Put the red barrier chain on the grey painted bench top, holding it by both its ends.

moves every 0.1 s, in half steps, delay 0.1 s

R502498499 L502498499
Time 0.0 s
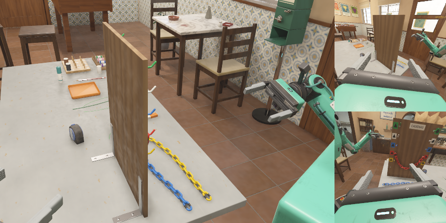C531 R567600433411507456456471585110e672648405 L444589337537507593592509462110e464646229

B500499501
B500496502
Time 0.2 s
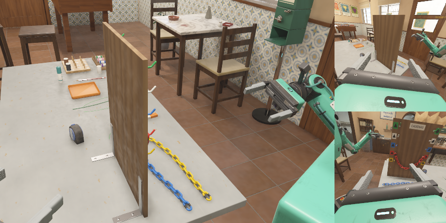C531 R567600433411507456455471585110e672648405 L444589337537507593592509462110e464646229

B500491505
B499486507
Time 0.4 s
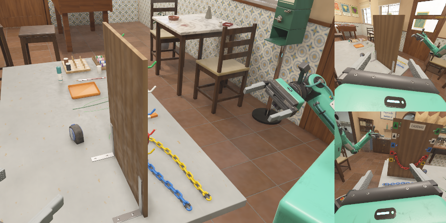C531 R567600434411507455455471585110e672648407 L445589337536507593592509463110e466646230

R504500501 L504498501 B499481510
B499477512
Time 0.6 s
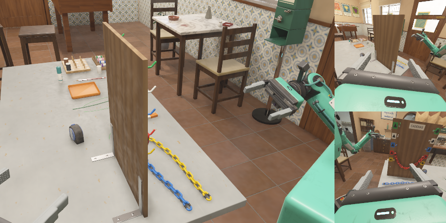C531 R568600437412507454454471584110e674648410 L447589337535507593593509464110e470646231

B499473515
B499468517
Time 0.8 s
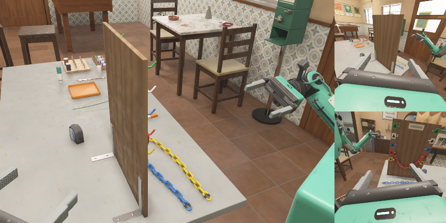C531 R570600440413507452452471583110e676648416 L451589338533507594594509466110e475646232

B499464519
B499460521
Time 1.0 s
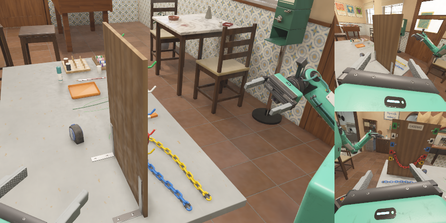C531 R571600445414507449450471582110e678648424 L456589340530507595595509469110e483646234

B499456524
B499452526
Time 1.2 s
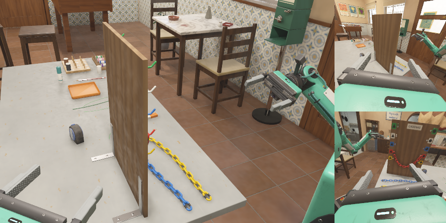C531 R573600451416507446447471580110e680648434 L461589342527507596596509472110e493646237

B499449527
B499446529
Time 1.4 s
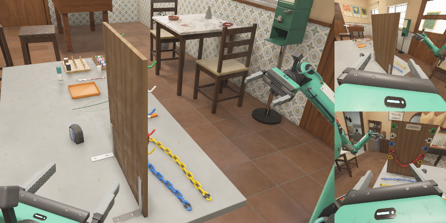C531 R575600458418507443443471577110e683648445 L468589344523507597597509476110e503646241

B499443531
B499440532
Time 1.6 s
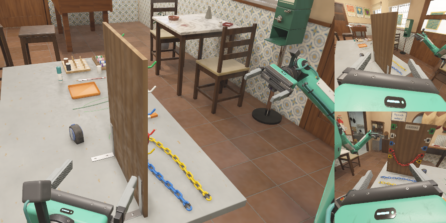C531 R577600466421507439440471575110e685648458 L475589347518507598598509481110e515646246

B499436534
B499435535
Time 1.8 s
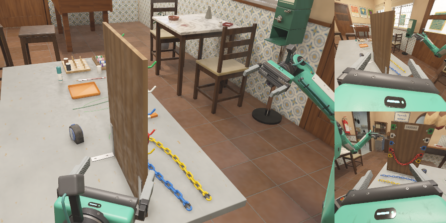C531 R578600475424507435436471571110e687648473 L483589351513507599599509486110e528646252

B499433536
B500430537
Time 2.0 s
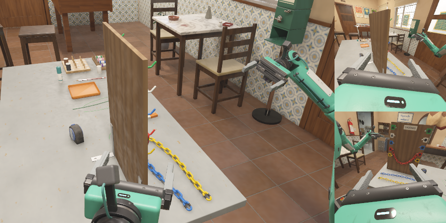C531 R580600485428507431432471568110e688648488 L491589356508507599599509491110e542646259

B500428538
B499426539
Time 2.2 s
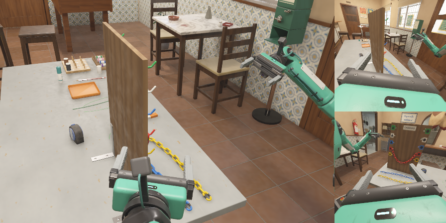C531 R580600495432507427429471564110e689648505 L499589361502507600600509497110e555646268

B499426540
B499425541
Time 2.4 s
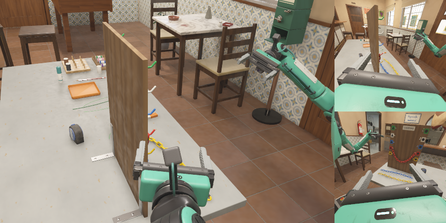C531 R581600506436507423425471559110e688648522 L508589368496507600600509503110e569646277

B500425540
B500424540
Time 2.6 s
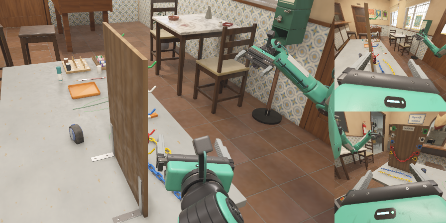C531 R580600517441507419421471555110e686648540 L516589374490507599599509509110e583646288

B499425540
B499425540
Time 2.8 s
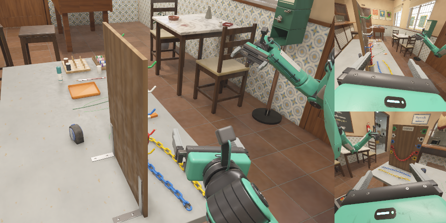C531 R579600528446507416418471550110e683648557 L523589382484507598598509515110e595646300

B500426540
B500427539
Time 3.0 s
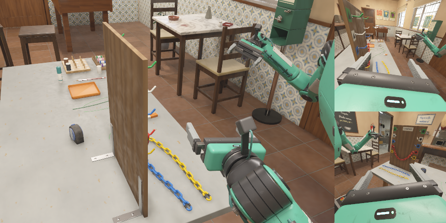C531 R577600538452507413415471545110e679648574 L531589389478507597597509521110e607646311

B499427539
B499429538
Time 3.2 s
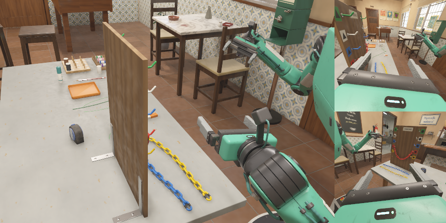C531 R574600549457507410413471540110e675648590 L537589397472507596596509527110e618646324

B499431537
B499432536
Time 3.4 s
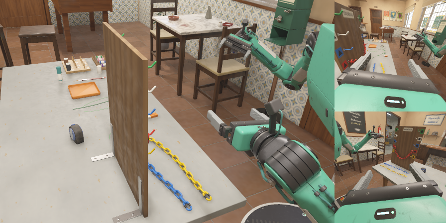C531 R572600558462507408411471535110e669648605 L543589405467507594594509532110e628646336

B499434536
B500437534
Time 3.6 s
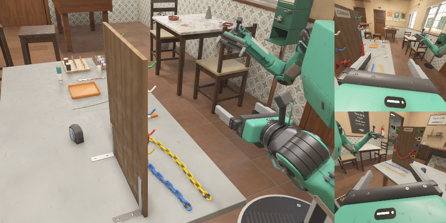C531 R568600567467507406409471530110e663648619 L548589412462507592592509537110e637646349

B499440532
B499444530
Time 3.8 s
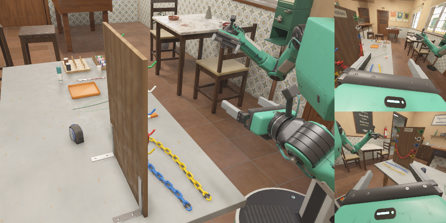C531 R565600576472507404408471525110e657648632 L552589420458507590590509542110e644646360

B499446529
B499449527
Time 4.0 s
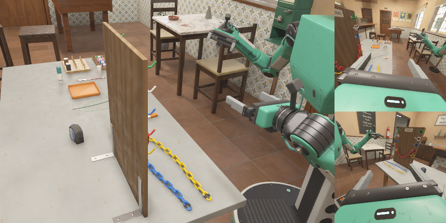C531 R561600582476507403407471521110e651648643 L555589426454507588588509546110e650646371

B499452525
B499457523
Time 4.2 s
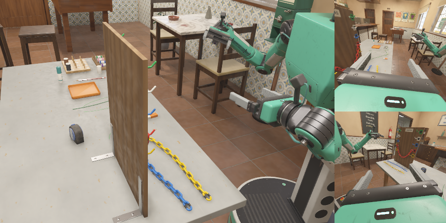C531 R558600589480507402406471518110e645648653 L558589433450507586587509549110e655646381

B499461521
B499465519
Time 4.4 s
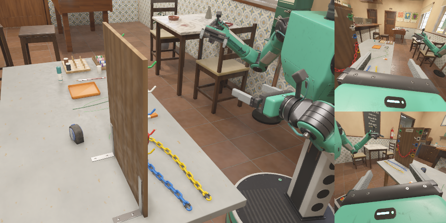C531 R555600594483507402405471515110e640648661 L560589438447507585585509552110e658646389

B499469517
B499474515
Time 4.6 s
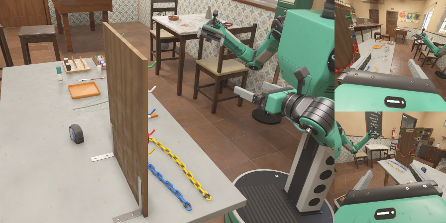C531 R553600597485507401405471512110e636648667 L562589441445507583584509554110e661646396

B500478512
B500482509
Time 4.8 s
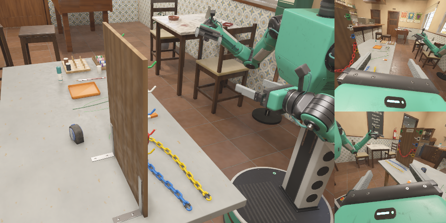C531 R551600600487507401405471510110e633648671 L563589444444507582583509556110e663646401

B499487507
B499492505
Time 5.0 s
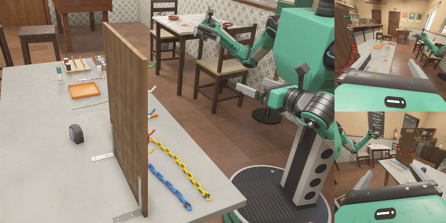C531 R550600602488507401405472509110e631648674 L563589446443507582582509557110e664646404

B500496502
hold
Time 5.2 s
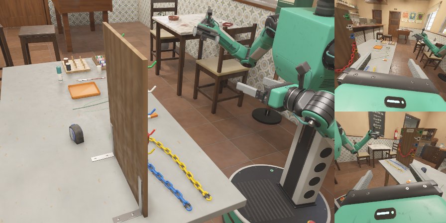C531 R550600602489507401405471509110e631648674 L564589447442507581582509557110e665646405

hold
hold
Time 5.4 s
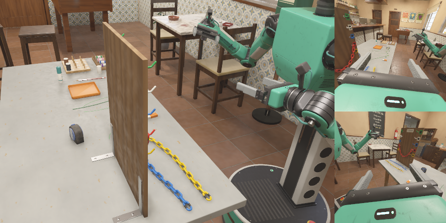C531 R549600602489507401405471509110e631648674 L564589447443507581582509557110e665646405

hold
R498498491501502498460 L498498499501498498460
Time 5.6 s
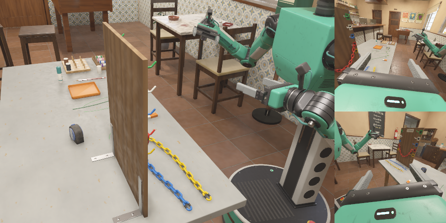C531 R549600602489507401405471509110e631648674 L564589447443507582582509557110e665646405

R489498478499504496460 L491500495501494496460
R478498461500508492460 L484502491502488494460
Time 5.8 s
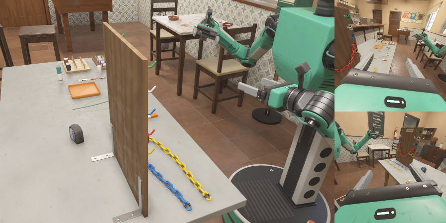C531 R548600600487507401404473510087e629648675 L563589446441508580581507558074e665646404

R468498443501514490468 L477506487504482493481
R459500424502518486500 L467506483505478489500
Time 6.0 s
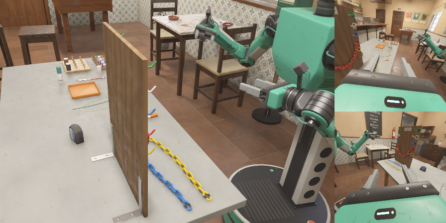C531 R545600594483508402404477515055e627646676 L560590445436509577577505564055e666645403

R452498412501520482500 L462506481506474487500
R447498406502522480500 L458508478506472487500
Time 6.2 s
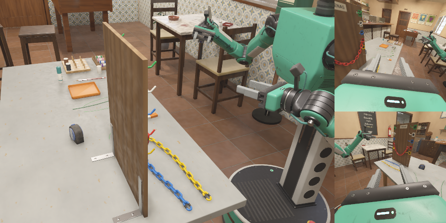C531 R539600584477510403404484521055e620643678 L555590443430510570571499571055e666643402

R446498404501524482500 L458510478506470487500
R448498404499524481500e407456499 L458508478506470485500
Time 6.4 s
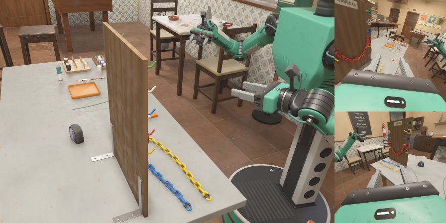C531 R533600574470513406405491529055e611637680 L550592440423513563562494578055e667640399

R450498411499522481500e403478475 L462508479506472487500
R463498433500516485500e424494468 L471506484503478490500
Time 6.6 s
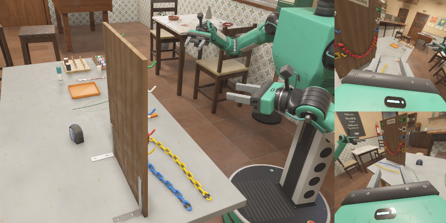C531 R527601564463515408407498537055e601634678 L546593438418516555554489584055e667636397

R475498456500512492500 L482502489502486492500
R484498467500510494500 L490498493501490496500e484504504
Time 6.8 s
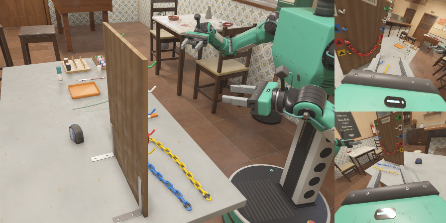C531 R524601559460517410409501541055e595635674 L543593436415518550548487587055e667634396

R486498469500508494500 L491498493501492498500e444570551
R484500468500508492500 L490500491501490498500e395620601
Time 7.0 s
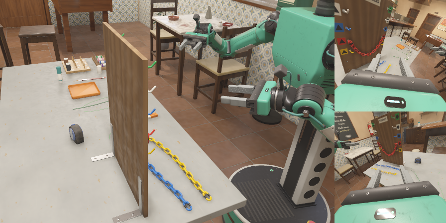C531 R523600555458518411410503543055e592636671 L543593436414519548546487588055e662640400

R479502465500508492500 L482504491502488494500e360624637
R470500452501512490500 L476506489505484491500e343594653
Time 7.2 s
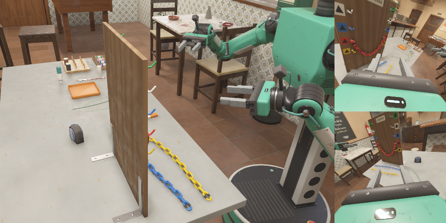C531 R520601551456519412411506546055e587639666 L541594434412520544542485590055e647655414

R464498436502516486500 L473508486505480489500e354556642
R460498422500518484500 L467510483506476487500e375526621
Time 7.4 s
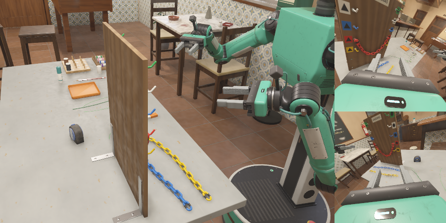C531 R516601544452522415415510551055e581642657 L537595433410522538535482592055e632661430

R454500412501520482500 L465510478504472485500e390504604
R452502405502522480500 L463510477504470485500e404492591
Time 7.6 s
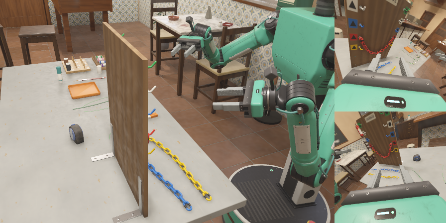C531 R511601535448526419419515557055e573644644 L533596431408526530524478595055e620662442

R450500405502522480500 L463510477506470485500e417484581
R450500405502522480500 L463510477506470485500e428478571
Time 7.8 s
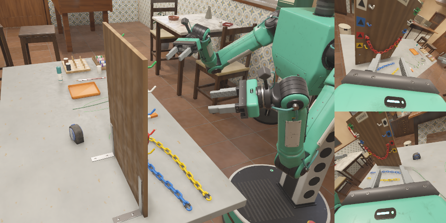C531 R505602524443531423426521563055e566645630 L529598428407531520513475596055e611661451

R452500405502522480500 L463508477504470485500e434474565
R452502405501522482500 L463508477504470485500e439472562
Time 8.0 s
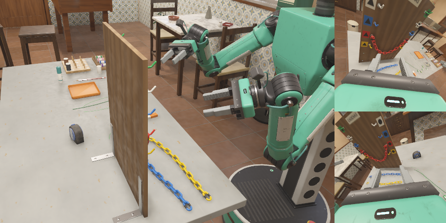C531 R499602514440535428433526569055e561643617 L524599426407536511501472596055e604658458

R451502407501522482500 L463510477504470485500e446470560
R451502407502522480500 L465510478504470485500e451468557
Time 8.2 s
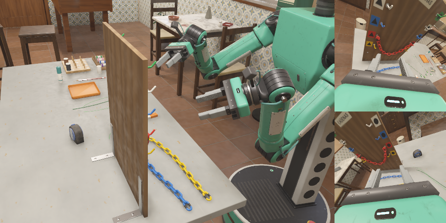C531 R493602504437540433441530575055e558641604 L520600423409541502489471595055e598655464

R453502408502522480500 L467510478504470485500e453464555
R457502415501520482500e469440417 L469508479504474487500e456464552
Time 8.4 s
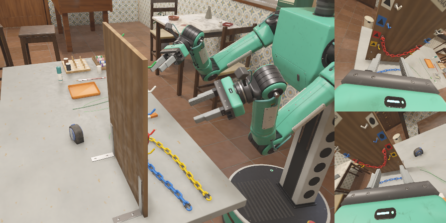C531 R488602494435545439449534579055e555636591 L516601421412546493477470593055e593651470

R464502428500518484500e462426450 L473506484503478488500e462466546
R472500451501514490500e468436472 L482504489502482492500e474474534
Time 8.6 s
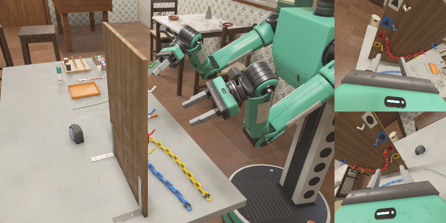C531 R484603485434550444457537583055e551628586 L513603419415550487468470590055e589647475

R482498468500508494500e481454480 L488500492502486494500e482480528
R492498485499504496500e491474489 L495498496e487486515
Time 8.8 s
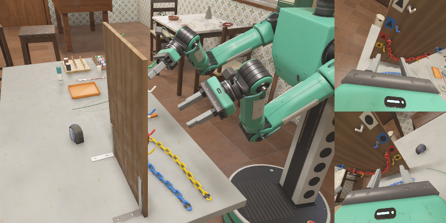C531 R481603481433552446461537584055e549623583 L511603418417552483463470588055e587645478

R499498496
R502500501 L502498501
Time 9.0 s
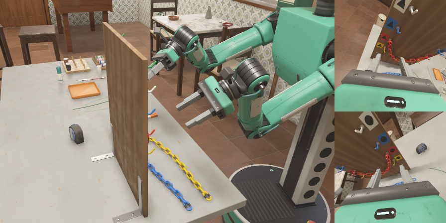C531 R481603480433552447462538584055e548622583 L511603417417553482462470587055e586644479

hold
hold
hold
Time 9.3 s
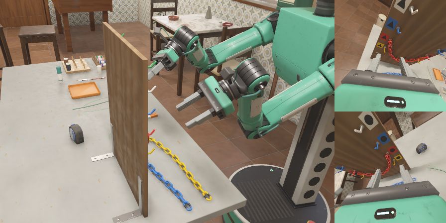C531 R481603480433552447462538584055e548622583 L511603417417553482462470587055e586645479

hold
R503496505 L503496503
hold
R501496502 L503496503
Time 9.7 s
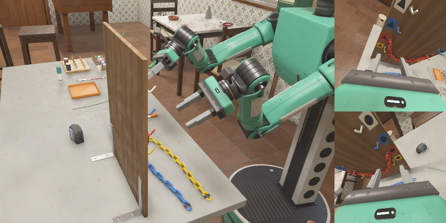C531 R481603481433552447462538584055e548622583 L511603417417553482462470587055e586645479

hold
hold
R497500497e496492501 L494500498
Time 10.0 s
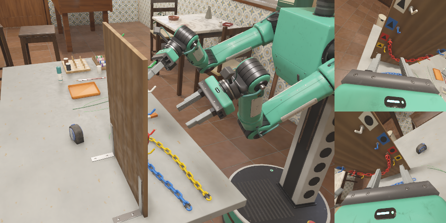C531 R481603480433552447462538584055e548622583 L511603418417553482462470587055e586645479

R490504491e492482500 L487504496500498500500
R481510480e491476495 L472510490
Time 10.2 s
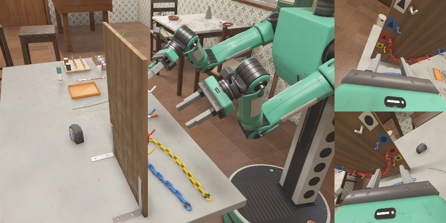C531 R480603480433552447462538584055e548620583 L510603417417553482462470587055e586644479

R471516471e492472485 L458516486500496500500
R462520464500498500500e490464483 L449520482501496498500e487484501
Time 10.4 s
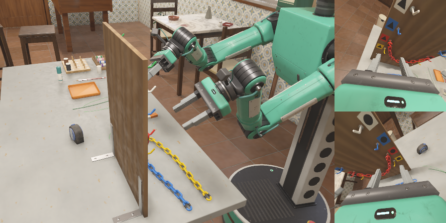C531 R477605477433552447462538584055e547617582 L506605416417553481461470587055e585644479

R459520461e492464475 L445522480501496498500e485480502
R463520469498498501500e498476468 L450520484e485484500
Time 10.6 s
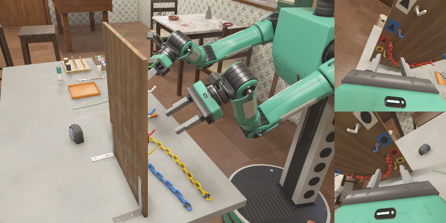C531 R472607473434552446462538584055e546613579 L500607413418554480459470586055e584641479

R469520470 L456520486500498500500
R474518476 L463518490
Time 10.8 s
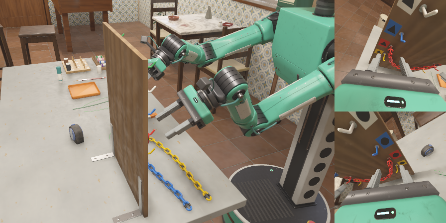C531 R468610469434552445461539584055e546612576 L495610412418554479459470586055e582640478

R477516479 L469516491
R480516482 L474514495
